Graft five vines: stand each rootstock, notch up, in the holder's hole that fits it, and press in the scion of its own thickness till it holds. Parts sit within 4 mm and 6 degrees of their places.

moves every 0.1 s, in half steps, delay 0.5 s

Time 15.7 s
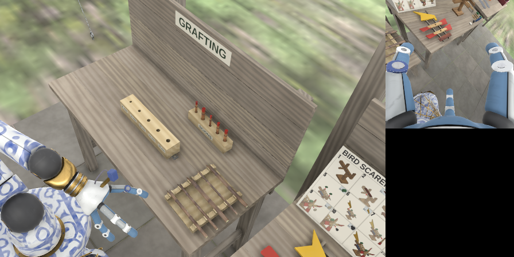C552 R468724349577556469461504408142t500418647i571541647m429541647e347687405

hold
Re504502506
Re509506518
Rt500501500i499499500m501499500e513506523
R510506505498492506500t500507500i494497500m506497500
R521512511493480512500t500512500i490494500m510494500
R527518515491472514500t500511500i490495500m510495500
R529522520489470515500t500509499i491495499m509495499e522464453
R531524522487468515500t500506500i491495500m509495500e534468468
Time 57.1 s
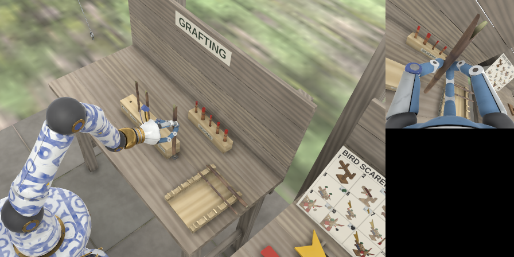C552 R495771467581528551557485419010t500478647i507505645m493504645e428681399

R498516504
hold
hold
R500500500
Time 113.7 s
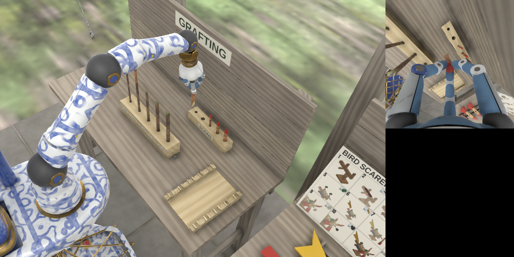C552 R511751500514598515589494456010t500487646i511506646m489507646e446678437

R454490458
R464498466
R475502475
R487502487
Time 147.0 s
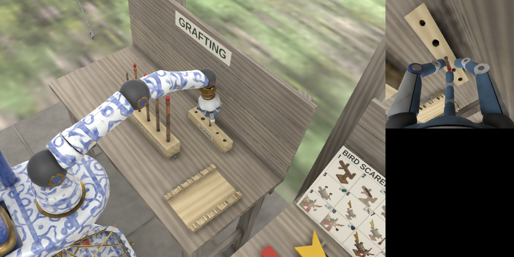C552 R534798505516598513592490462021t500482646i516510647m484509647e463711448

Rt500505500i495497500m505498500
Ri495497500m504498500
Rt500504500i495497500m504497500
Rt500505500i495497500m505497500
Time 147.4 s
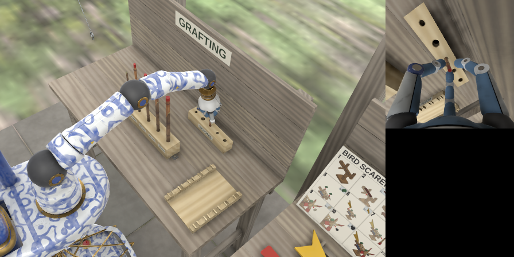C552 R534798505516598513592490462020t500482646i516509647m484509647e463712448

Rt500501500i498499499m502499499
Rt500507496i489494493m510494493
Rt500514491i481489485m519489486
Rt500519488i476486481m523486482
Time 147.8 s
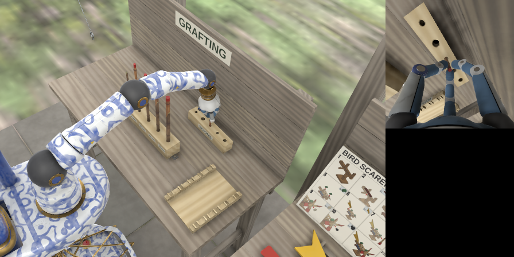C552 R534798505516598513592490462008t500488646i510506647m489507647e463712448

Rt500518489i477487482m522487483
R500490500i478488483
R500476500t500517490
R500458500
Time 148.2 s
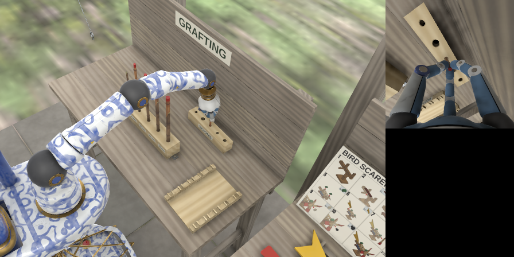C552 R534798505516598513592490462004t500490647i508504647m491506647e463712448

R500444500
R500440500
R500446500500502500500
R500464500
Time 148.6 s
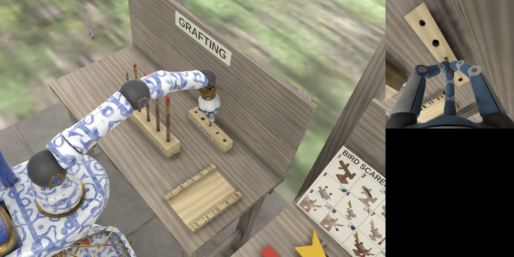C552 R534798505516598513592490462002t500491646i507504646m492505646e463711448

R500484500
hold
hold
R492476506
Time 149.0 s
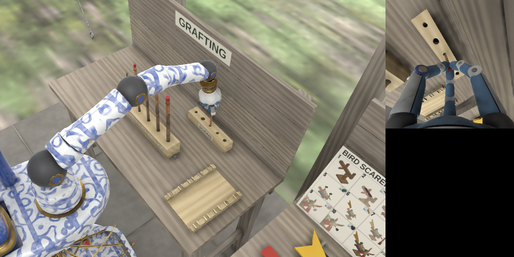C552 R533786505516598513592490462002t500491646i507504646m492505646e462706447

R479450513
R459440526500502502500
R440442537i478488484m521486484
R425444546500504502500
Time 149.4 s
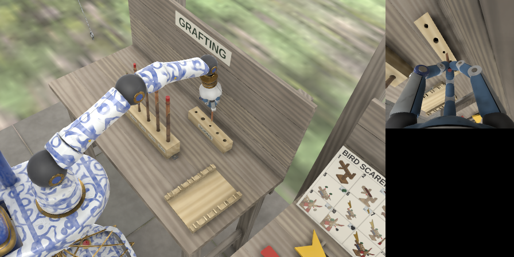C552 R533782505516598513592490461002t500491646i507504646m492505646e461704446

R419446552498506502500
R419450552498506504500
R419450554500506504500
R417450550500506504500
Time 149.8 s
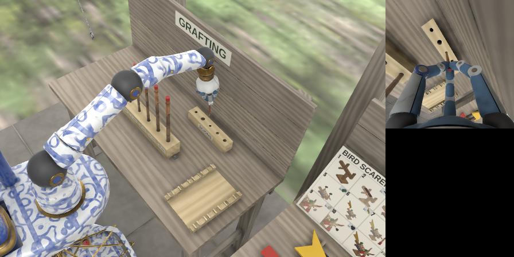C552 R528773508516598513591491460002t500491646i507504646m492505646e458700447

R415452548498506502500
R414454544498506502500
R410454539500504504500
R408454535500504504500
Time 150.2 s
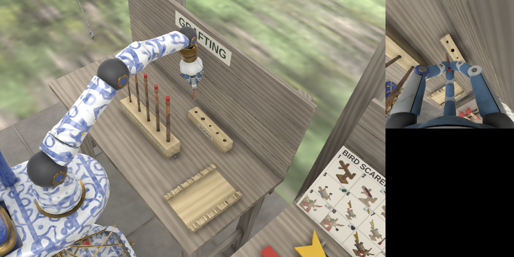C552 R511761519515598512590492457002t500491646i507504646m492505646e448693451

R406456529500506504500
R403458525500506504500
R403460517498506502500
R407466509498504502500
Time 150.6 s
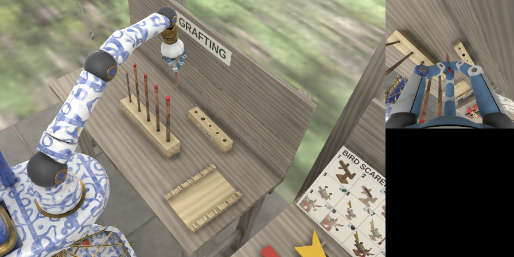C552 R492750530514599510588493453002t500491646i507504646m492505646e438690455

R412472501500504504500
R424482492
R437490485
R455498480
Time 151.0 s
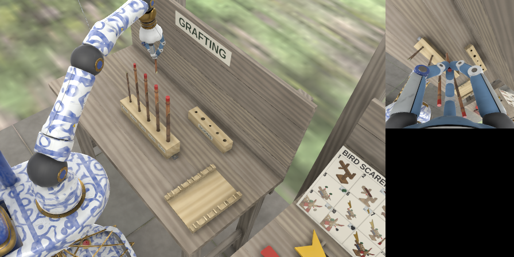C552 R471740536511599510586495449002t500491646i507504646m492505646e428686457

R471502478
R485504487t500517489m520485484
hold
R500500500
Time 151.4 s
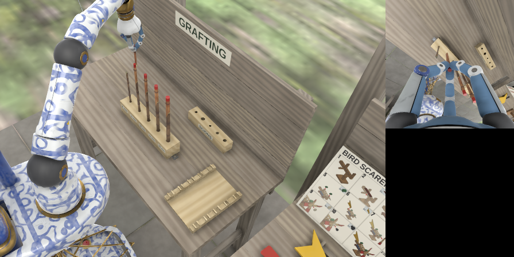C552 R451734537510599509585496447002t500491646i507504646m492505646e418679455

hold
R500498498
hold
hold
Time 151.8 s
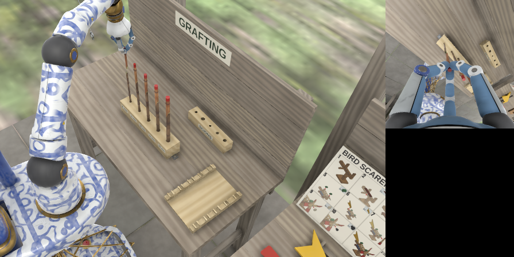C552 R444735533510599509585496447002t500491646i507504646m492505646e414674450

R498510498498500498500
R498518496
R498520496
R500518498
R500518498
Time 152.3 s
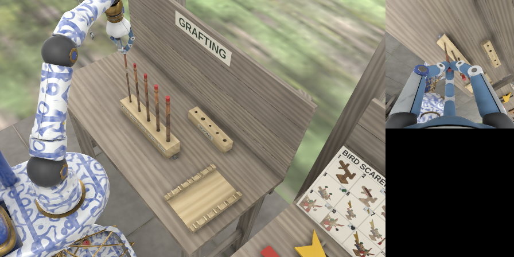C552 R444735533510599509585496447002t500491645i507504646m492505646e414674450

R500520500
R500518500
R498516500
R500512500
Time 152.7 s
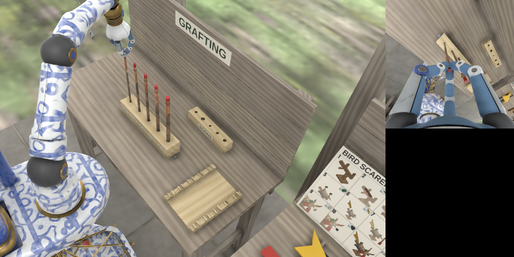C552 R443738533511599508585495447002t500491645i507504646m492505646e413673450

R500512500498500500500
hold
hold
R502498502
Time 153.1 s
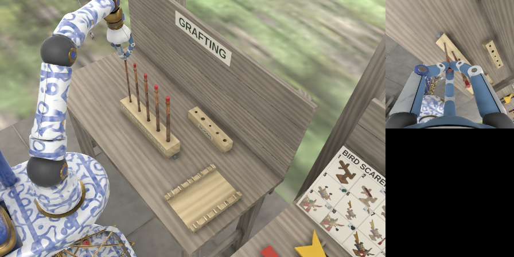C552 R443742532511599508585495447002t500491645i507504646m492505646e413674450

R502488502
R502484500
R500486498
hold
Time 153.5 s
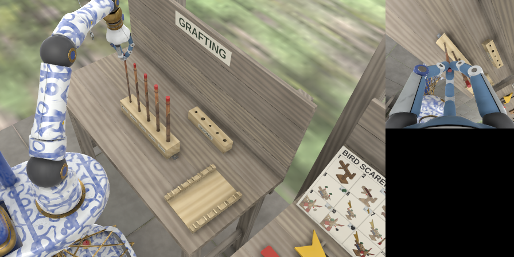C552 R443742532511599508585495447001t500491645i507504646m492505645e413674450

hold
R500498500
hold
hold
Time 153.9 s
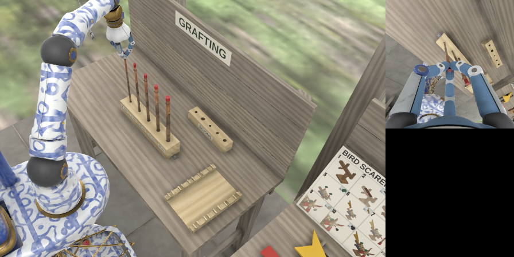C552 R443740532511599508585495447002t500491645i507504646m492505645e413674450

hold
R500506498
R500512498
R500512500
R500508500t500513493i484491489m516489489
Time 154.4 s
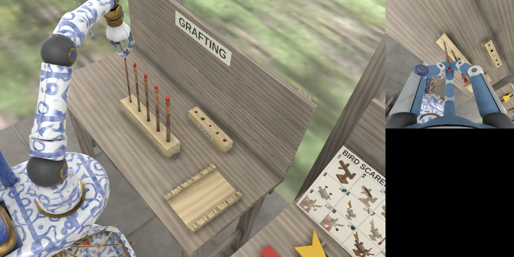C552 R443739533511599508585495447002t500491645i507504646m492505645e413674450

R500504500t500505498i494497497m506496497
Rt500499500i501500500m499500500
Rt500499500i501501500m499500500
Rt500498499i501501499m499501499
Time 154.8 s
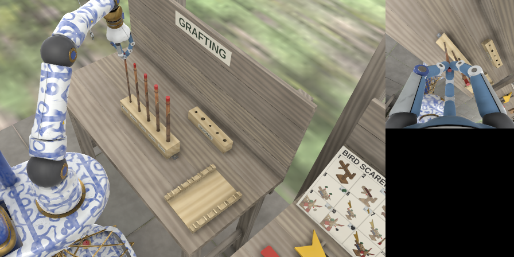C552 R443741532511599508585495447002t500491645i507504646m492505645e413674450

Rt500498499i501501499m498501499
Rt500497500i503501500m497501500
Ri502501500m497501500
R500498500i504502501
R500484500t500499501i503502501m498501501
R500466498t500496501i505503501m497502501
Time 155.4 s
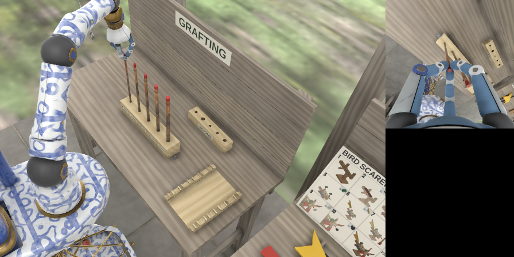C552 R443742533511599508585495447006t500488646i509505646m490506646e413674450

R496452496t500491501i508505500m492505501
R487442489502500498500t500486500i512508500m488507500
R467444472509500490500t500483500i515509500m485509500
R448454455515500481500t500482500i517510500m484510500
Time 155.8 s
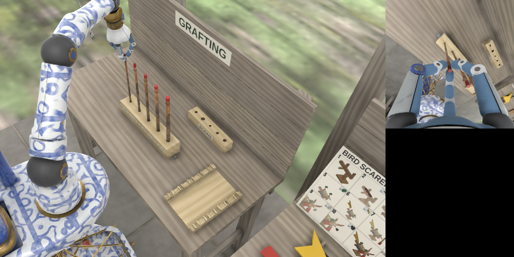C552 R443742533511599508585495447012t500486646i511506646m487507646e413674450

R433466444519500475500t500485500i514508500m486508500
R429480440521498475500
R435488442519498477500
R443490449517500479500
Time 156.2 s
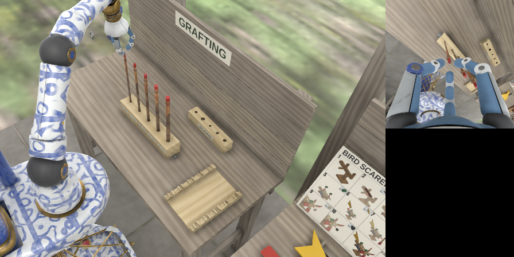C552 R442732532511599509585495447028t500477647i519510646m481511647e412672448

R450492457513500483500
R458494466511500487500
R467496474507500490500
R477496479
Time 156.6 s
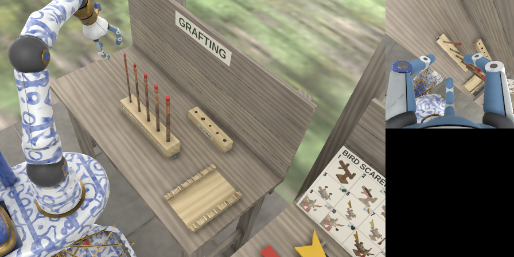C552 R429724521528593523583488446066t500458647i535520647m465520647e402658426

R489498489
hold
hold
R500500500
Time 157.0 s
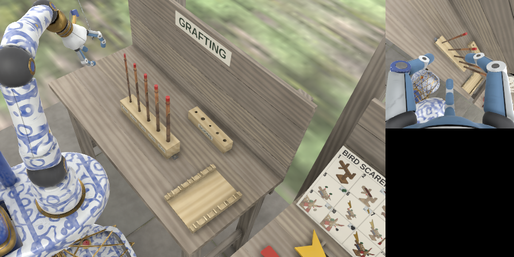C552 R418722511540585534581484444070t500457647i537521647m463521646e400653411

hold
hold
hold
hold
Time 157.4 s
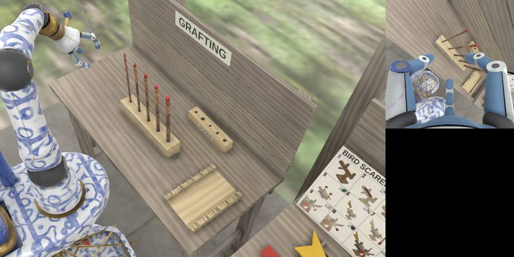C552 R415722508542584534581482444070t500457647i537521647m463521646e400653408

hold
hold
hold
hold
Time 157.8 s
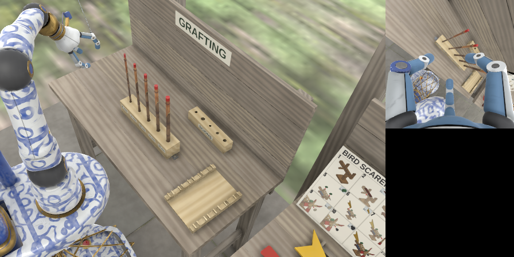C552 R415722508542584534581482444070t500457647i537521647m463521646e400653409

hold
hold
hold
hold
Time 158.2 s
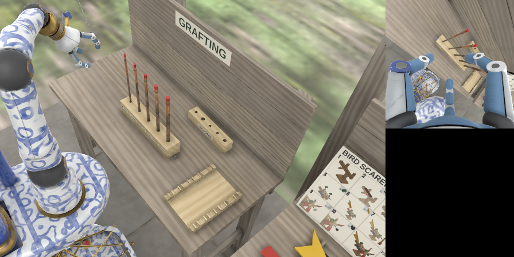C552 R415722508542584534581482444070t500457647i537521647m463521646e400653409

done
